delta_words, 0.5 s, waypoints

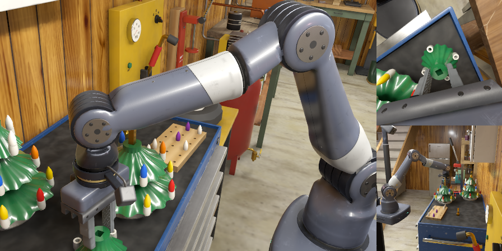R -114 471 475, 1 100 0, -52 1 -86, 36. Base. Camera 529, 4 46 89, 100 -9 0

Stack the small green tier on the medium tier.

R right 1 up 54 away 1 tipaway 0 close 10 B500500500
